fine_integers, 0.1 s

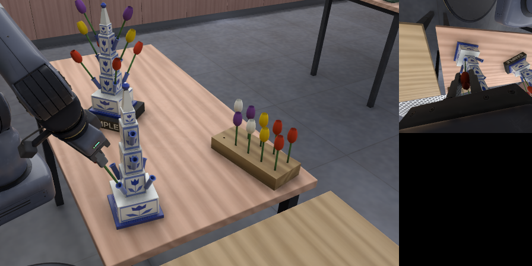R 187 -282 252, 42 17 -89, -16 98 11, 19. Base. Camera -129 -887 759, 59 58 -56, 72 -70 3
18707,-28238,25232,-1807,26818,1971,1934,0,0,0

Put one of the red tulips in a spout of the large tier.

18821,-28222,24979,-1814,26844,1978,1746,-18,-7,0
